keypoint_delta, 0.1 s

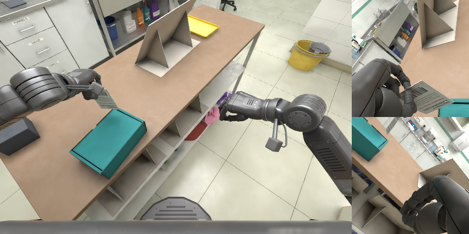R 165 460 319, -19 94 28, -81 -31 50, 0, tips 15 42 124, 23 51 125, 6 50 125, -10 41 60, -22 41 55. L -263 415 384, 0 98 21, 0 21 -98, 0, tips 18 -47 104, 20 -58 108, 6 -45 63, -10 -42 56, -22 -42 51. Base. Head 0 55. Camera 1454, 0 82 57, 100 0 0

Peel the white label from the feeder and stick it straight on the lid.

R499500499t500504499i500498500m500499500r500500499l501499499 L500500499t502487491i502517488m500501500r500501501l500500500 B501499505
